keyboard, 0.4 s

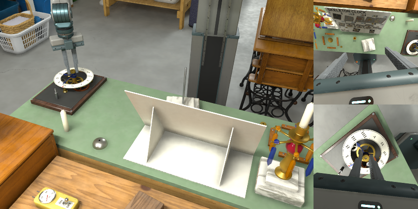R -364 693 1143, 1 100 0, 91 -1 42, 23. L 116 254 861, 0 100 0, -99 0 17, 128. Base. Camera 788, 1 61 79, 100 -1 0

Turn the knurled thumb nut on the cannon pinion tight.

R> r1 w1 q22 z11
